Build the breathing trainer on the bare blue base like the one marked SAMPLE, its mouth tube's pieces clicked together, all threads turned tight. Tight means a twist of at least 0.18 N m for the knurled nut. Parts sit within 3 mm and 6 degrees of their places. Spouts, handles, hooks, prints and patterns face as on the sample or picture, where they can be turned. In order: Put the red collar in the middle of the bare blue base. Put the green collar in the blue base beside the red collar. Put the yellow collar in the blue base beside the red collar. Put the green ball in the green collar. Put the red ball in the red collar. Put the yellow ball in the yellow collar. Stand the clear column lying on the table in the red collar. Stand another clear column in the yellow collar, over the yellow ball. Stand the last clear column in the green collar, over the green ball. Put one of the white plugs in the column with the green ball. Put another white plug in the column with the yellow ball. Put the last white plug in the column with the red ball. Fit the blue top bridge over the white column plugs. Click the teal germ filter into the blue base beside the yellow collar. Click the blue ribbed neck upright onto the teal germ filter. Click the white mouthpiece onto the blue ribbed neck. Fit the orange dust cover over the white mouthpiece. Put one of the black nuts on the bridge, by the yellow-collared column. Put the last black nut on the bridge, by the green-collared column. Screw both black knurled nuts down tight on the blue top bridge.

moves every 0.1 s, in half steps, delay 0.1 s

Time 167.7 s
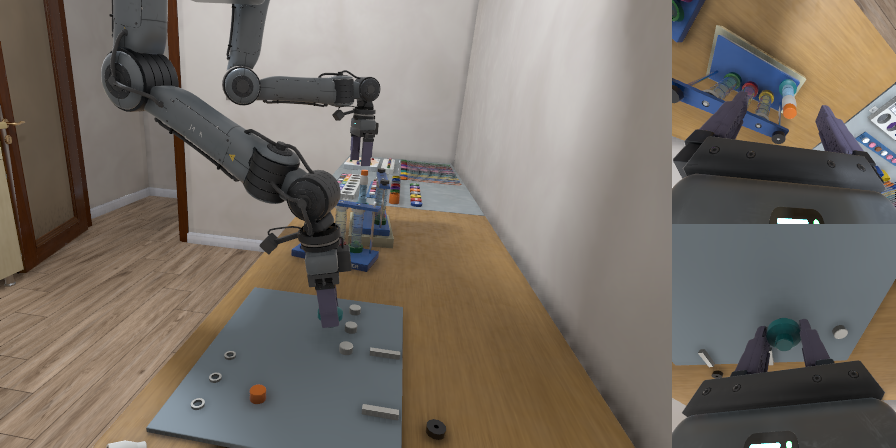C518 R504595415517598501492500600042e415502438 L524555573500600500472500596094e437503546

R480496608502466500500
R480496606502466500500
R482496609500466500500
R480496608500466500500
R480494608500466500500
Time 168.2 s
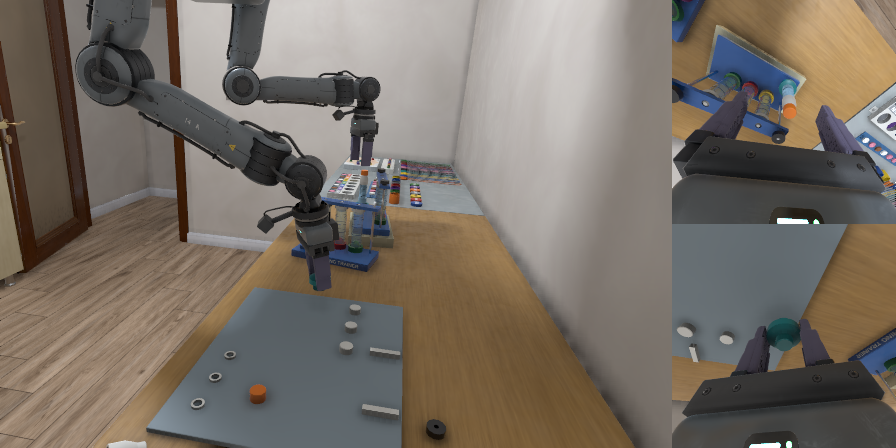C518 R499594442516598506464500593042e408500436 L524555573500600500472500596094e437503546

R480494608500466500500
R480496606502468500500
R480496606502468500500e517504508
R480496608500466502500e525506513
R482494609500466500500
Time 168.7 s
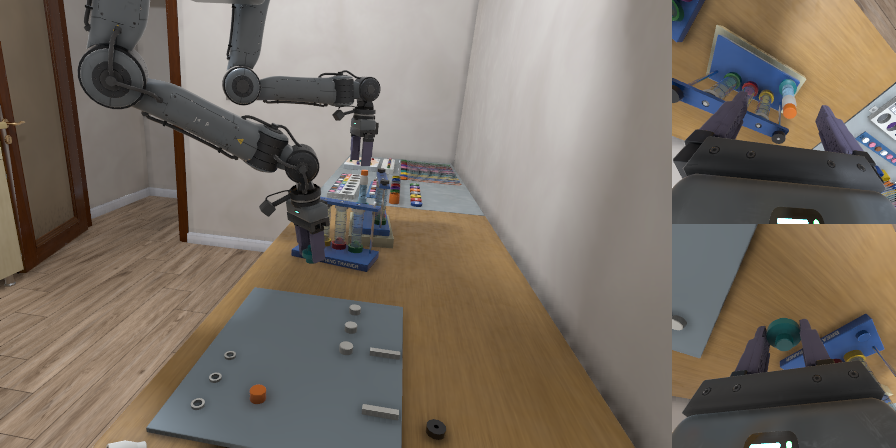C518 R492592475513598512433500575042e412501435 L524555573500600500472500596094e437503546

R480496606500466500500
R478496604500468500500
R483496597502472500500
R488510567502480500500
R492522537500488500500
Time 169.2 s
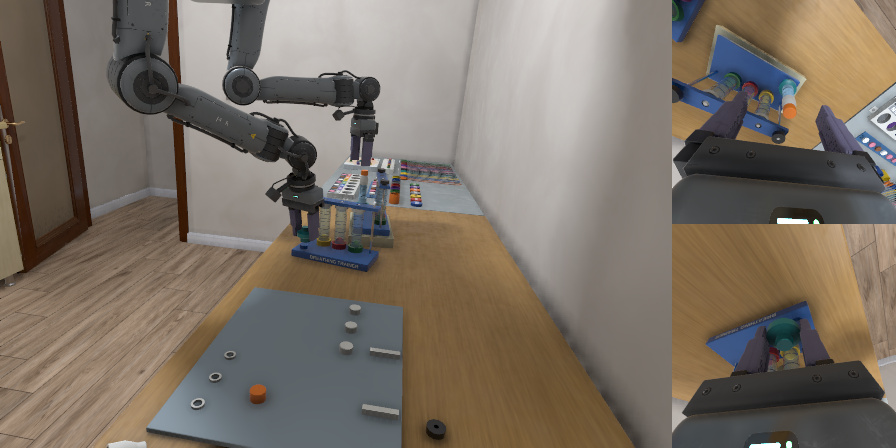C518 R488591502510598514415500553042e419502440 L524555573500600500472500596094e437503546

R496516514
R500504504
hold
hold
R500510498500500502500
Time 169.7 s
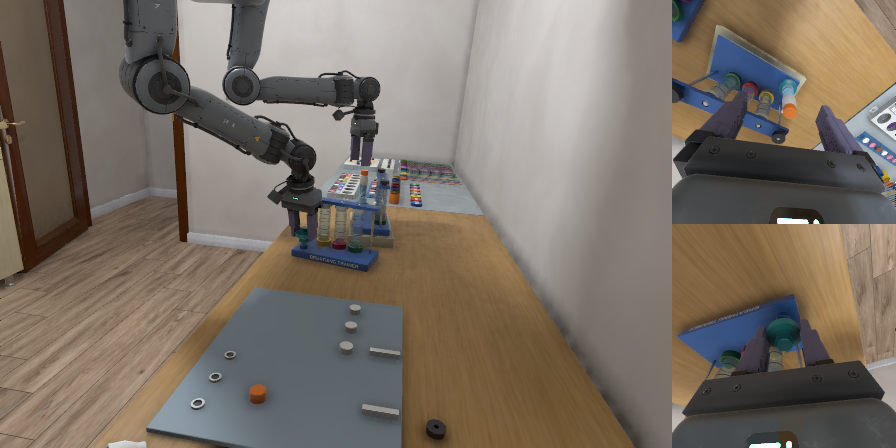C518 R486594507509598515413500549042e422502443 L524555573500600500472500596094e437503546

R500518498
R500516500
R500514502
R500512500
R500510500
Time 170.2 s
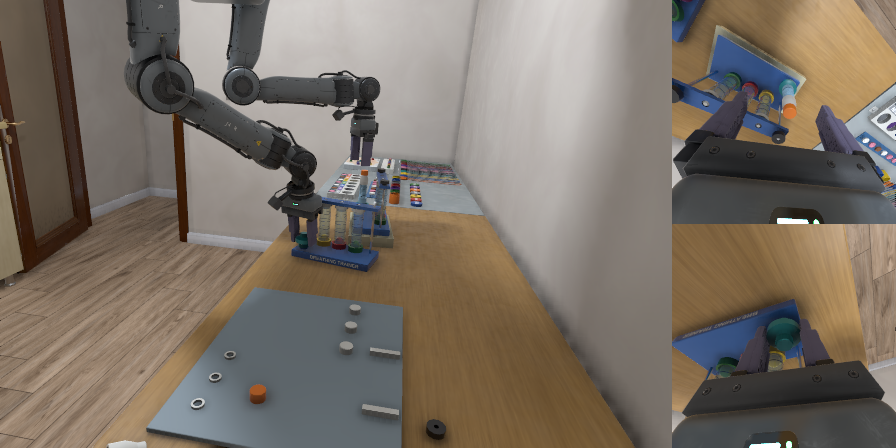C518 R486598506508599515413500549042e424502444 L524555573500600500472500596094e437503546

hold
R498504498
hold
hold
R496510496
R495516493498500502500
R493520493
R491526491
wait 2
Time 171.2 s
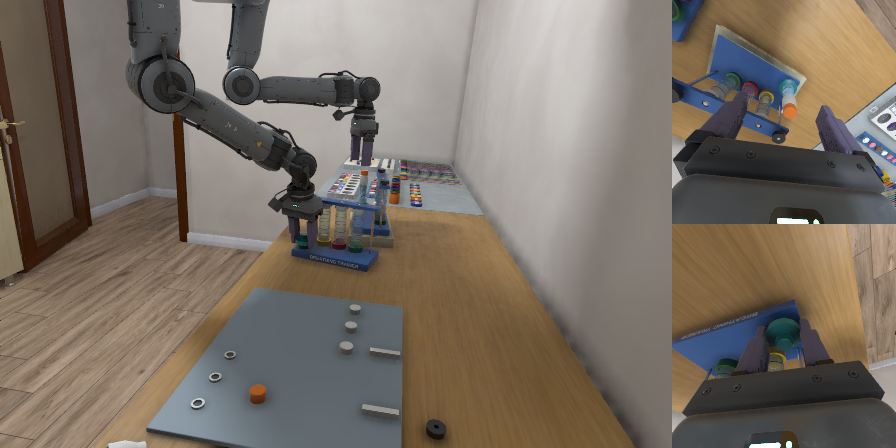C518 R487599507508598515413500549042e424502444 L524555573500600500472500596094e437503546

R489532489496500504500
R487536486
R487536486496500504500
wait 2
R491528489
R493518493498500502500
R496510496
R498502498500500502510
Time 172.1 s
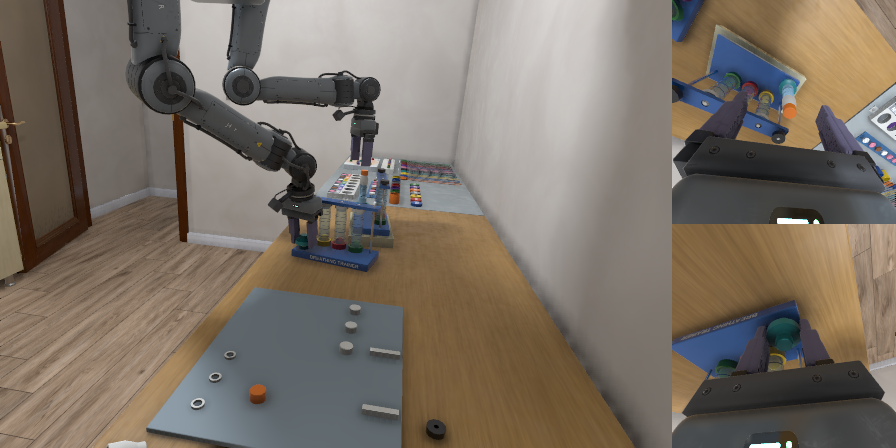C518 R486599506508599515413500549042e424502444 L524555573500600500472500596094e437503546

R500500500500500500509
hold
hold
R500496500
R498480498
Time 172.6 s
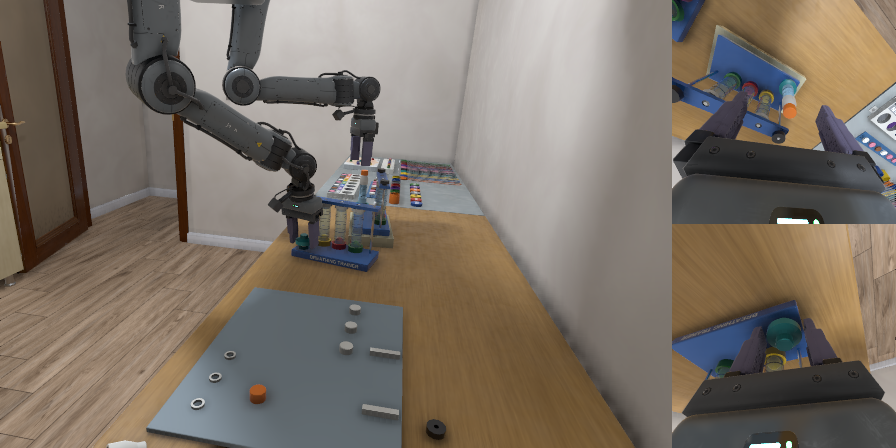C518 R487599506508599515413500549052e424502444 L524554573500600500472500596094e437503546

R499460492498498500484
R500450464494496501500
R500452432488492501500
R499472403482486500500
R499494389478484501500
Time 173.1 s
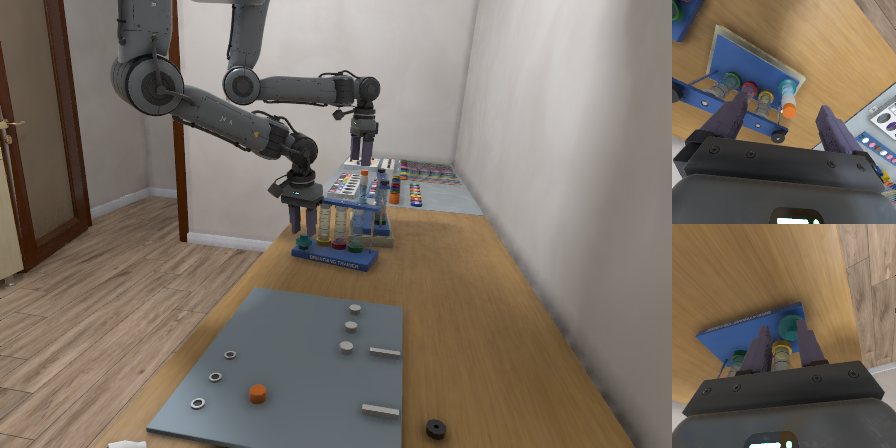C518 R486588496507599509410503544035e421503431 L524555573500600500472500596094e437503546

R499504385478484501500
R499506385478484501500
R499506385478484501500
R501506383478484501500
R501504383478484499500
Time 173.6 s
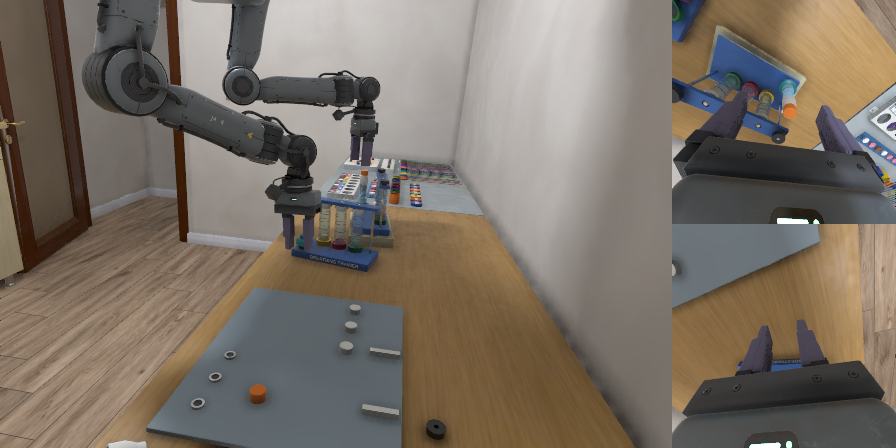C518 R486589464506599488405509529035e423502410 L524555573500600500472500596094e437503546

R499504385478484499500e503482434
R499504387478484501500e503480438
R499504387478484501500
R501502385478484501500
R499502385478484501500
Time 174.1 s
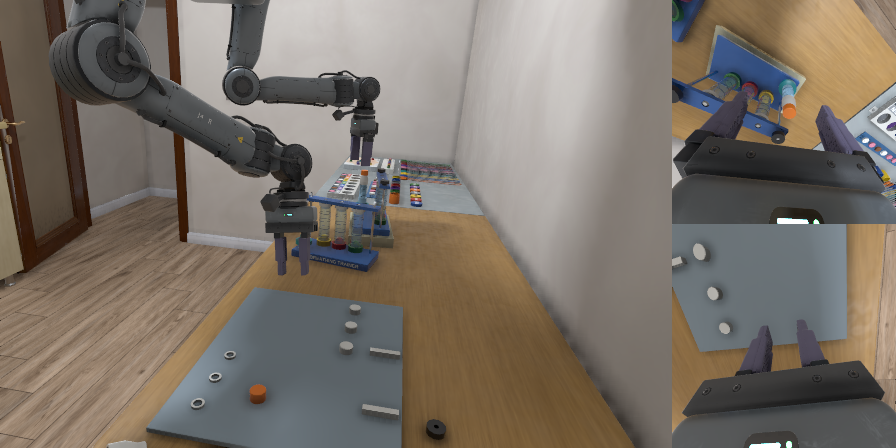C518 R486590432509595469401513511035e425495391 L524555573500600500472500596094e437503546

R501502387478484499500
R501502387478484499500
R501502385478486501500
R501502387480486502500
R501502387480484502500
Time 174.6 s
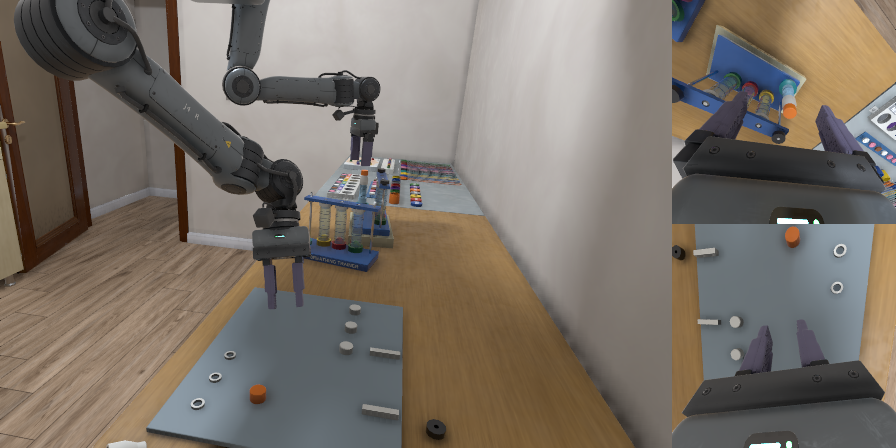C518 R486590403514587453401513495035e428488378 L524555573500600500472500596094e437503546

R501502387478484499500
R501502387478484499500
R501500387478484501500e509476475
R501500387478484501500e506480481
R500500391478484499500
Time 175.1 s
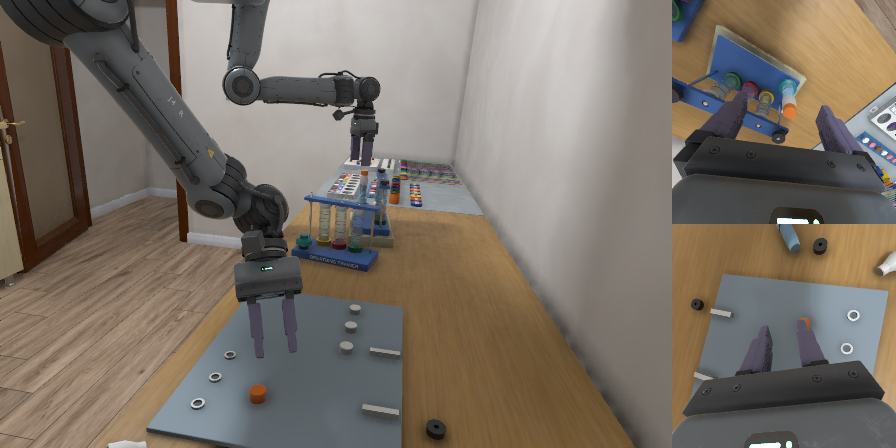C518 R486591368523575437404508475035e432479367 L524555573500600500472500596094e437503546

R503500390478484499500
R503502390480484502500
R502508396480486502500
R500516407482486500500
R500528444488490501500
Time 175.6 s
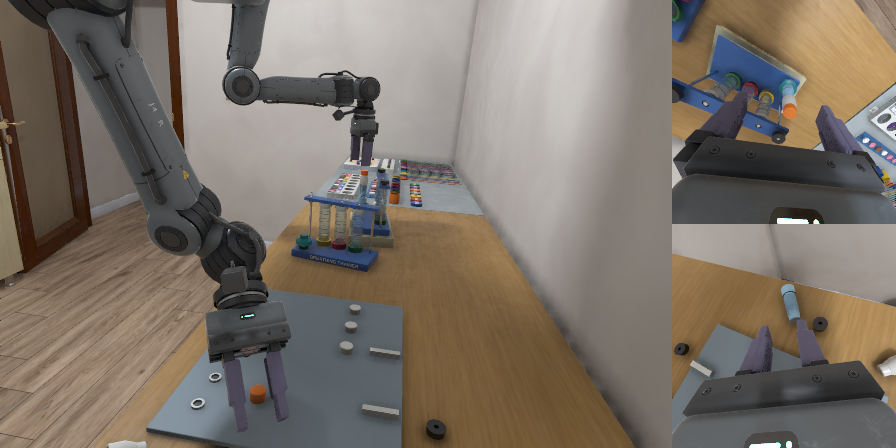C518 R487591340531562428408502461035e434477366 L524555573500600500472500596094e437503546

R499534478
R500524498
hold
R498500498
hold
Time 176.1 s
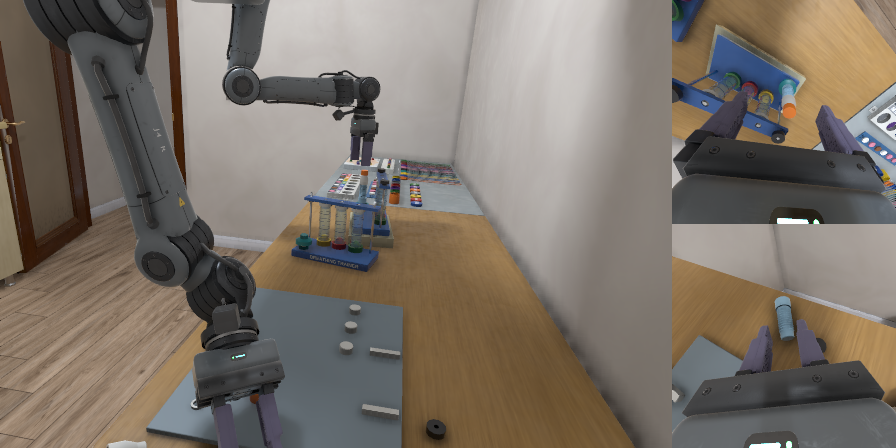C518 R487597332535558426410500457035e436482371 L524555573500600500472500596094e437503546

hold
hold
R503510490
R508520481498498498500
R510522479
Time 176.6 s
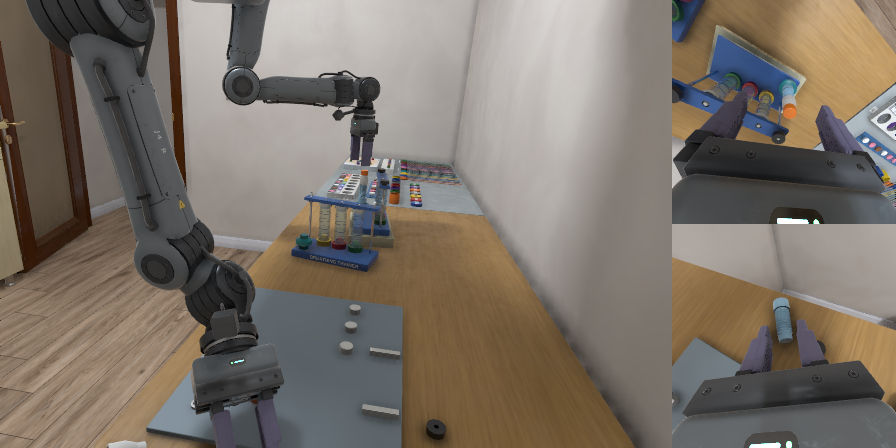C518 R487599331535558426410500457035e437483372 L524555573500600500472500596094e437503546

R510520479
R511516477
R512514481
R507508491
hold
